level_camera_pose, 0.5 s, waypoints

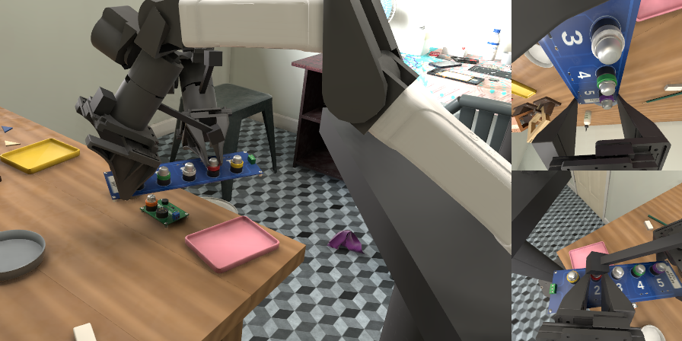R -42 312 653, 23 68 -69, -96 5 -27, 19. L -172 334 608, -50 86 -12, 43 13 -89, 69. Camera 1212, 3 45 89, 100 -8 0
R489578413523568431404505473019 L457584402450586488543513411069

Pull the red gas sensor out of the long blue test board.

R490578413517567428404495472009 L457584402450586488543512410059
